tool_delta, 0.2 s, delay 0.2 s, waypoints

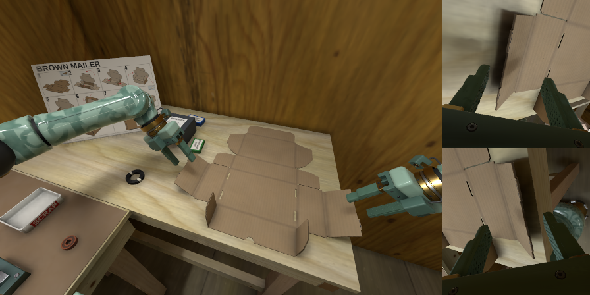R 355 406 230, -48 86 17, 82 51 -27, 64. L -121 405 387, 49 86 -16, 81 -52 -27, 64. Base. Head 16 42. Camera 480, 0 68 74, 100 0 0

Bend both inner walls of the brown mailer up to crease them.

R500501501500500500500 L500500501501500500500 B500500500
